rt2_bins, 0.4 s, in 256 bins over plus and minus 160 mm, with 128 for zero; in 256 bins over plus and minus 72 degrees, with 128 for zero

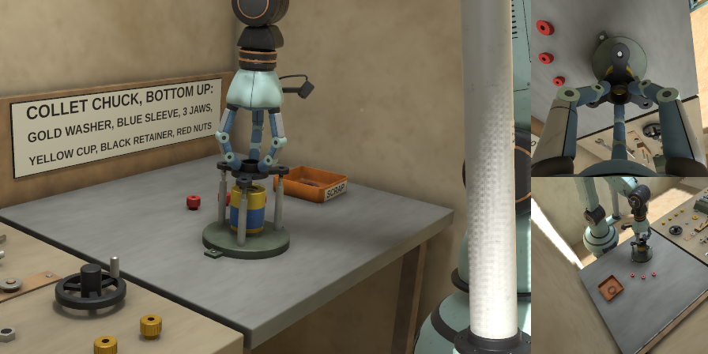R 337 107 143, 0 0 -100, -51 86 0, 31, tips 0 -23 146, 19 11 146, -22 12 147. Base. Camera -313 936 434, 57 -77 -29, -79 -61 6

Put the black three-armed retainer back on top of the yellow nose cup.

0 128 128 121 128 128 128 226 128 128 128 128 128 128 128 128 128 128 128 128
